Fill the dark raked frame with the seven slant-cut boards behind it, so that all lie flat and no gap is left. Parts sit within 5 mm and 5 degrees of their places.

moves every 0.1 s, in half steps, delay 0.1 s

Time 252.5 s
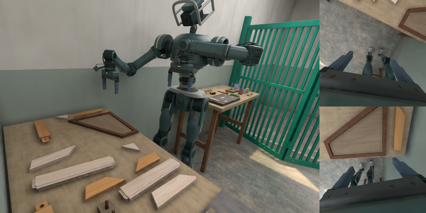C520 R428572506500600499421501562110e448547573 L531550467500600501422500562110e601500444

hold
B503500504
B511500514
B522500528
B533500543
B543500555
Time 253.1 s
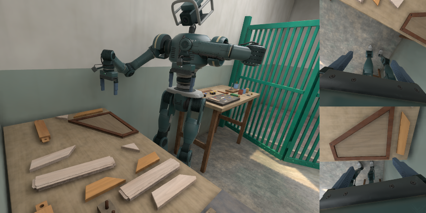C520 R428572494500600499418501557110e445547565 L533550461500600501418500558110e603500442

B551501565
B556502572
B558502575
B559502577
B558502575
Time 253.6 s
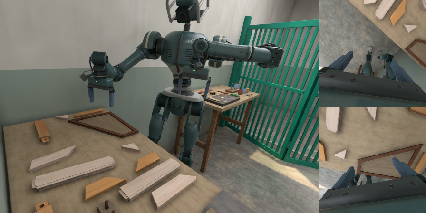C520 R435572440500600499406501535110e434546516 L545550434500600501407500536110e617500434

B555502571
B548502563
B541501554
B532501542
B521500527
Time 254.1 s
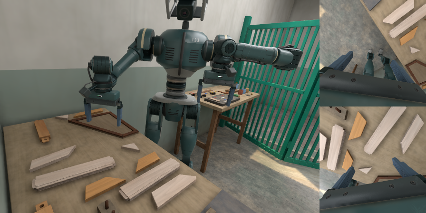C520 R453572394500600500401500513110e435546465 L562550413500600501401499513110e633500430

B510500513
hold
hold
hold
hold
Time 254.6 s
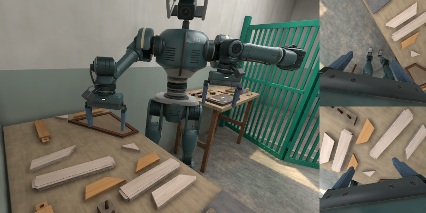C520 R457572387501600499400501509110e437546454 L565550410500600501400500510110e636500429

hold
R502498501499496502500
R506496502495484504500
R512496504492466507500e478490509
R522498511490446510500e463480512
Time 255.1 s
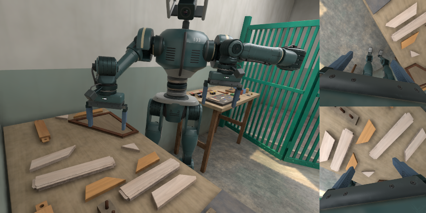C520 R458571387499600497400499502110e437546455 L565550410500600501400500510110e636500429

R533502525489430512500e454476518
R543512546492416511500e451474525
R546524568500408510500e447470530
R547536591507406508500e449468531
R542544607512410504500e449468534
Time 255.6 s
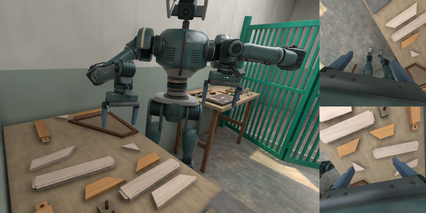C520 R468575399494599488423488437110e425540460 L565550410500600501400500510110e636499429

R536544615516418499500e455468533
R528536609518434496500e463472529
R519526590516452495500e475480523
R511516558511470496500e483486515
R504508528507486498500
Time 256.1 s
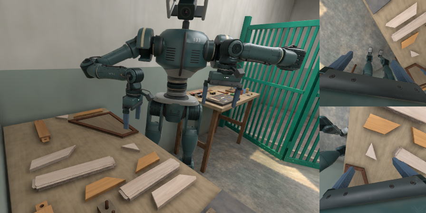C520 R476584425499600498473498404110e415533468 L565550410500600501400500510110e636500429

hold
hold
R501498498
R501500498500502500460
R500512500500502500460 L512498504
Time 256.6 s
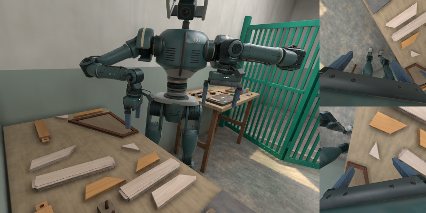C520 R476585427500600500477500403110e414532469 L565550410500600501400500510110e636500429

R500528500500500500460 L526494509
R502554501500500500460 L548488519
R502576501498500499467 L569482528
R500586503 L590478533
R499578502 L601476539
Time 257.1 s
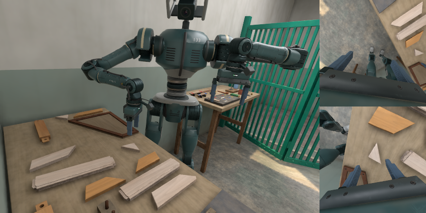C520 R476597427500600500476500403067e415536470 L576547414499600501400499510110e644499436

R500560500 L610474544
R500538500 L609476542
R500522500 L598478537
R499512502 L577482531
L554486521
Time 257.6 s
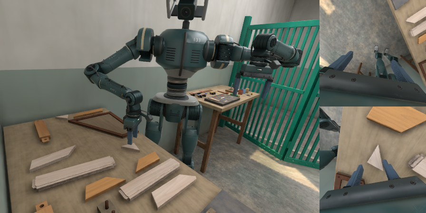C520 R476609427500600500476500403056e417541472 L602541424499600500400499510110e662498463

L538490513
L520496507
hold
hold
hold
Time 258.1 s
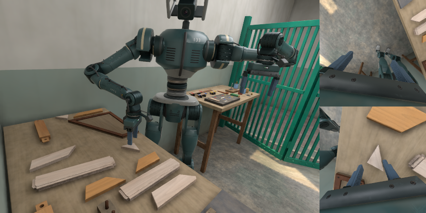C520 R476610427501600500476500403056e417541472 L609539427499600501400499510110e665498473

R499508494
R499518492
R499526494
R498526499
R500520500
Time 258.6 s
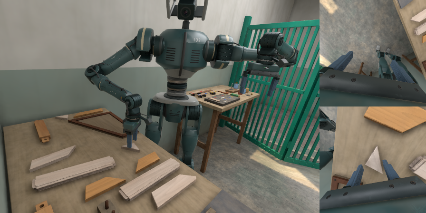C520 R476613425501600500476500403056e418542472 L609540427499600501400499510110e665498473

R500514500499502502485
R500508500
R500504500500500500500
R500502500
hold
R500502500500500500493
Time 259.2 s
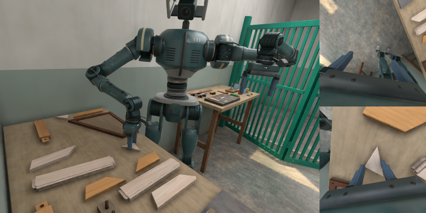C520 R476616425500600499476499403047e419543472 L609540427499600501400499510110e665498473

R500502500500500500504
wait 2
R500488500
R499472502500502500500
R496450509500512500500
R493438522500524500500
R488448539500540500500
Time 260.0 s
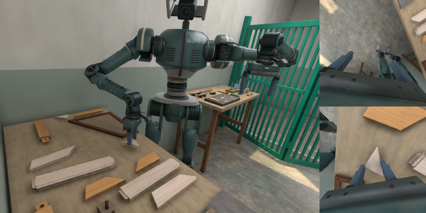C520 R475609427500600499470499405047e418541473 L609540427499600501400499510110e665498473

R483466552500552500500
R480482560500558500500
R480490560500562500500
R481498558500562500500
R481502558500560500500
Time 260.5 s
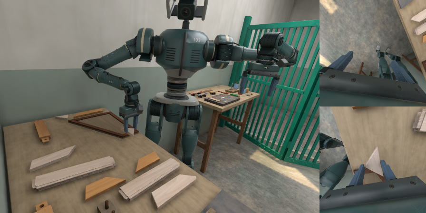C520 R471602441500600499429499430047e411537483 L609540427499600501400499510110e665498473

R480504560500560500500
R480508560500560500500
R480510560500562500500
R481512558500560500500
R485510549500550500500
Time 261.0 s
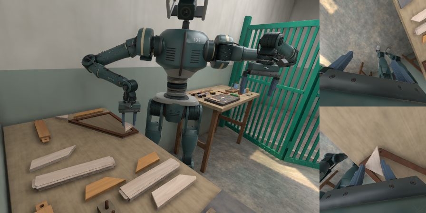C520 R466604456499600499403499477047e405531495 L609540427499600501400499510110e665498473

R487510540503540500500
R491508526502528501500
R495506516500518500500
R498504509
R499504504
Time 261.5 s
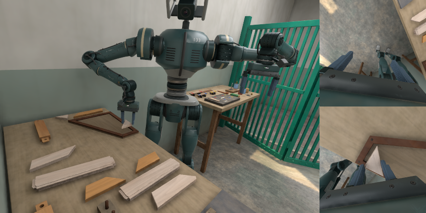C520 R464606464499600500400499505047e403527501 L609540427499600501400499510110e665498473

R500502500500500500500
hold
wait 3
R500510500
R499522502500502497500e504502495
R500528503
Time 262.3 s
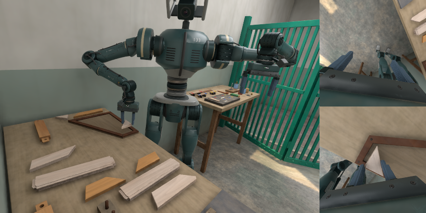C520 R464607464499600499400499505047e403527501 L609540427499600501400499510110e665498473

R499528502
R500524500
R501518498
R505510496
R512506494
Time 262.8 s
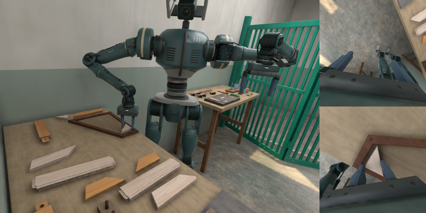C520 R464613464501600499400501506047e404529501 L609540427499600501400499510110e665498473

R513502492
R510500493500500500510
R505500496500500500508
hold
hold
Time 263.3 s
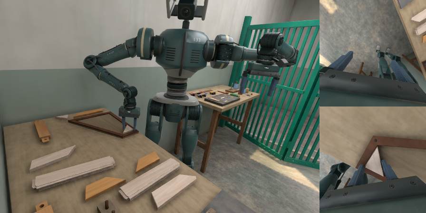C520 R466614463501600499400501506055e406532500 L609540427499600501400499510110e665498473

R499498502
hold
hold
hold
R500486497500498500507
R503472492500492500500
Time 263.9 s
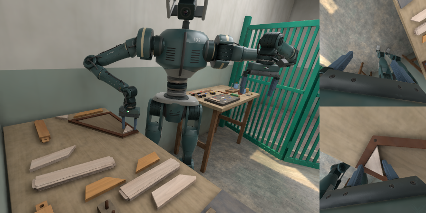C520 R466614463501600499400501506055e406532500 L609540427499600501400499510110e665498473

R513466477500476500500
R519472462500458500500
R528476446500444500500 L501500498
R530480440500436500500
R533482437500432500500
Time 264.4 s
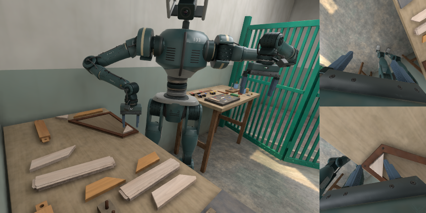C520 R469607456500600499402500479062e407534494 L609540427499600501400499510110e665498473

R530484437500430500500
R530488437500430500500
R532490439500432500500
R533492437498432499500
R532494439498432499500
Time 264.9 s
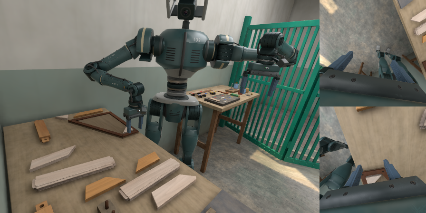C520 R477603440501600500433500426062e414540480 L609539427499600501400499510110e665498473

R530496437500432500500
R530498437500432500500
R533500437500430500500
R532502439498432499500e535490444
R532502439498430499500
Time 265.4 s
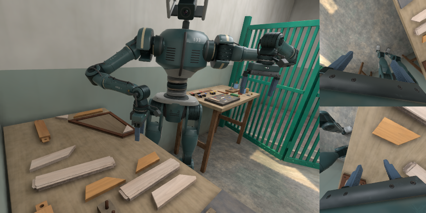C520 R485602423501600500488500401062e422541465 L609539427499600501400499510110e665498473

R530506437500432500500
R530510437500432500500
R530514440498434499500
R526516449498442499500
R520516460500454500500
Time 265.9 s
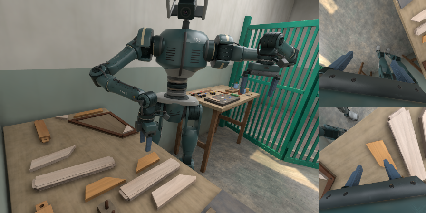C520 R493604407501600500547500412062e433539451 L609540427499600501400499510110e665498473

R512516474500470500500
R507514485497482500500
R503512492
R501508498
hold
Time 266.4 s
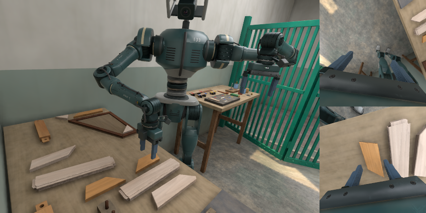C520 R496608400501600500568499427062e438539447 L609539427499600501400499510110e665498473

hold
R500500500
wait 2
R500510500
R500520500
R502528501
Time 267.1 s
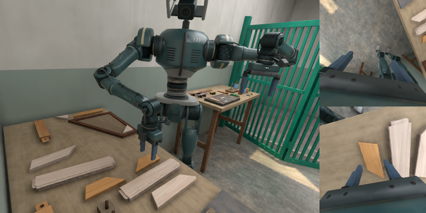C520 R496609400501600500568499427062e439539447 L609539427499600501400499510110e665498473

R502530501
R500526500
R500516500498500499485
R500508500
hold
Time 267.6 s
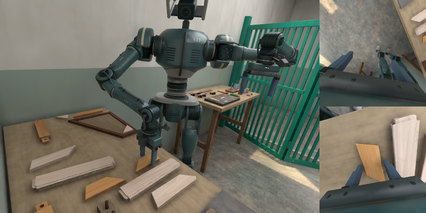C520 R497615400501600499568499427056e440542448 L609540427499600501400499510110e665498473

R500502500
hold
R500502500500500500492
L500500500
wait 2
R500488500
R499470502500502500500
R493446510500512500500
R482436524500524500500
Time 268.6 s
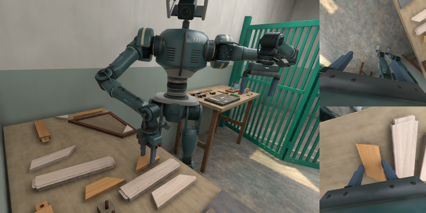C520 R496613401501600499567499426052e439541448 L609540427499600501400499510110e665498473

R469448541501542498500
R462472557501556498500
R458488566501562498500
R456492564501564498500
R456496564502564497500
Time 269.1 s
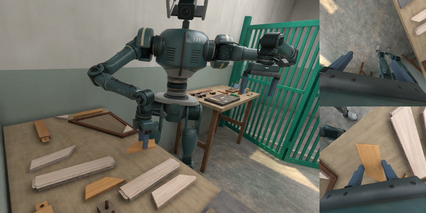C520 R489602412502600498534498406052e427539457 L609539427499600501400499510110e665498473

R456498564502564497500
R456498564502564497500
R456500564502564497500e454480560
R456500564502564497500
R457500563504562498500
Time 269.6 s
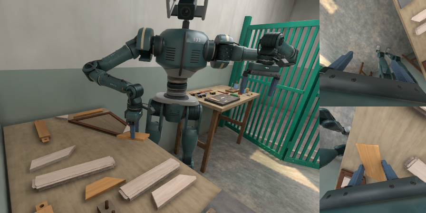C520 R477602429504600498477499403052e414537474 L609539427499600501400499510110e665498473

R456502564504564498500
R456502564504564498500
R455502566504564498500
R456504564504564498500
R456506564504564498500
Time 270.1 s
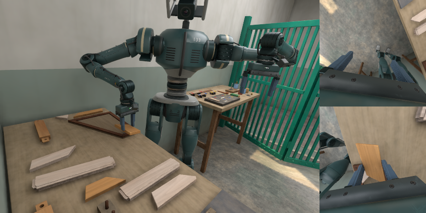C520 R466602446506600498428503430052e405528490 L609539427499600501400499510110e665498473

R457506563505562496500
R455506566505564496500
R457506563505562496500
R463506555504552498500
R473506542504540498500
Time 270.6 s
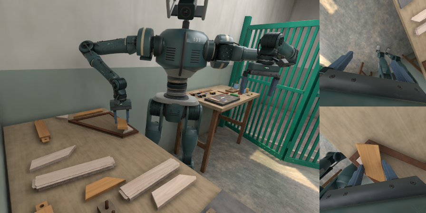C520 R455604463508600499402508481052e399511504 L609539427499600501400499510110e665498473

R481504528503528500500
R487504518503518500500
R493504510502510501500
R498504503500504500500
hold
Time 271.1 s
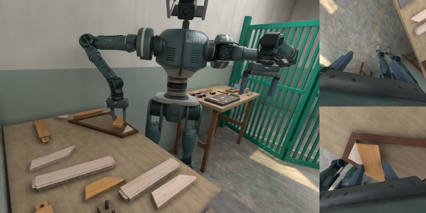C520 R450605470508600499400508505052e399504507 L609539427499600501400499510110e665498473

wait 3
R500500500
hold
hold
R500510500
R500520500500500503500
R500528500
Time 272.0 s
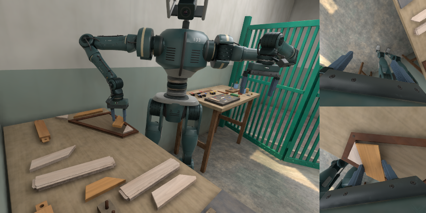C520 R450606470509600499401509505052e399505506 L609539427499600501400499510110e665498473

R500530500
R500524500
R500518500
R508510496
R514504491
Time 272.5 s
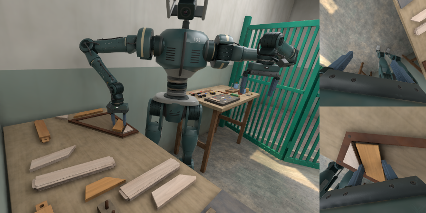C520 R450613470507600499400507505052e399511505 L609539427499600501400499510110e665498473

R516500489
R512500491500500500510
R505500496500500500508
hold
hold
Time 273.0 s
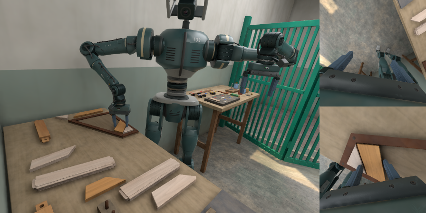C520 R453613468507600499400507505060e400515504 L609539427499600501400499510110e665498473

hold
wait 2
R500486500
R495472494500502500500
R479464471500508500500
R463466447500514500500
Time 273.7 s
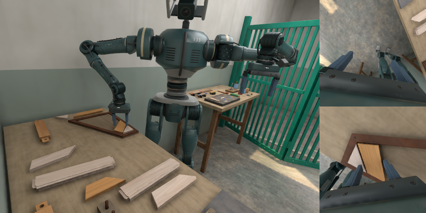C520 R453611468507600499400507506060e399512505 L609539427499600501400499510110e665498473

R444470425502520501500
R435476410503524502500
R431482405502526504500
R431488405500526503500
R430492407500526503500
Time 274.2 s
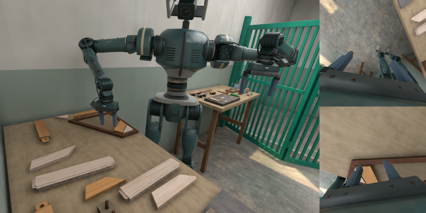C520 R439603449506600499403506524060e399510503 L609539427499600501400499510110e665498473

R428496403500528503500
R430498404500526503500
R431500405501526506500e516540449
R430502407501526506500
R428504403501526506500
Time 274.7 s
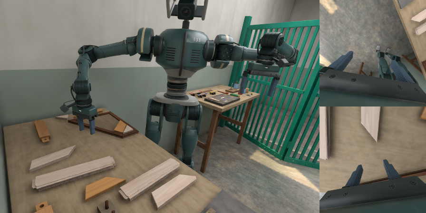C520 R420602425504600499411504546060e402520493 L609539427499600501400499510110e665498473

R429510406499526504500
R431514410499526504500
R441518425499522504500
R455522440499516504500
R471524463499510504500
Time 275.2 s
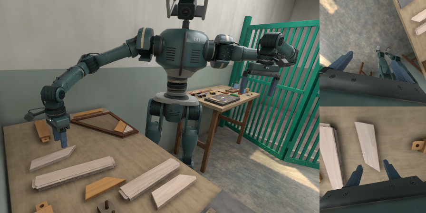C520 R402604401501600499424501565060e411530474 L609539427499600501400499510110e665498473

R483522482499506504500
R494514495
R497508498
hold
hold
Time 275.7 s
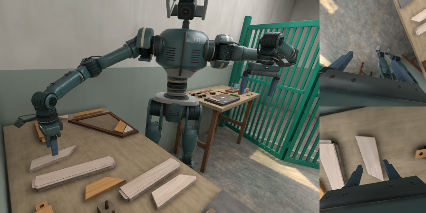C520 R398609396500600499428500569060e415532467 L609539427499600501400499510110e665498473

hold
hold
hold
R501510498
R502520497500500497500
R502526497
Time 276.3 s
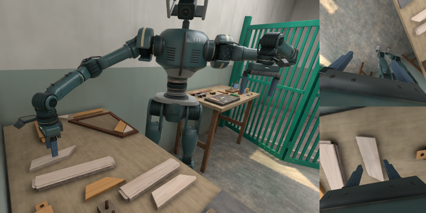C520 R398610396499600499428500569060e416533466 L609539427499600501400499510110e665498473

R501526498
R500522500
R499514502500498500486
R500508500
R500504500500500500500
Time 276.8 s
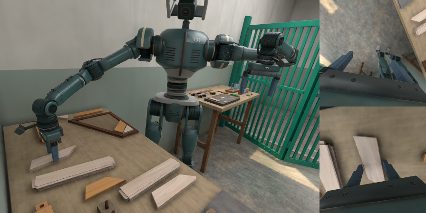C520 R398615395501600499427501569053e419535464 L609539427499600501400499510110e665498473

hold
hold
R500502500500500500492
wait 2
R500488500
R502470501
R505446514500498500500
R515434534500492500500
